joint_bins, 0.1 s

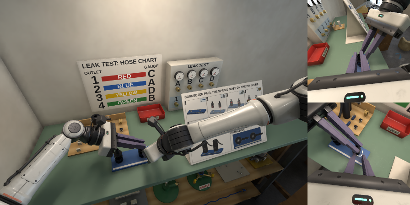R joints 94 35 -120 110 -135 46 -107, 527 -87 49, 51 25 -83, 43 -90 0, 24. L joints 46 14 -42 67 89 -67 -65, 549 -61 83, 2 -86 -51, -100 -3 0, 12. Torso joints 390. Base. Camera 156 -20 557, 80 -19 -56, -23 -97 0

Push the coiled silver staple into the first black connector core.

128 129 127 128 129 126 126 37 128 128 128 128 128 128 128 16 128 128 128 128
